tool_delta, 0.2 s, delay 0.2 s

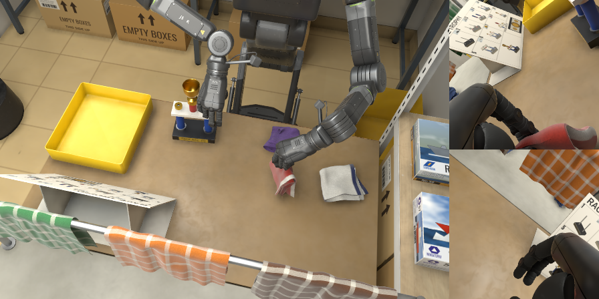R -10 950 719, 0 100 0, -22 0 -98, 21, tips 15 29 124, 24 65 125, 6 65 125, -10 40 66, -21 39 59. L 186 1044 619, -12 99 -6, 99 12 11, 4, tips 13 -30 125, 24 -48 125, 7 -50 126, -10 -43 56, -22 -42 51. Base. Camera 1173, 1 84 54, 100 -1 0

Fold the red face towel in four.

R500500500500500500499t500499500i500501500m500500500r500500500l500500499 L478495502507491470496t506463484i493516492m497517490r500500500l500500501 B500500500
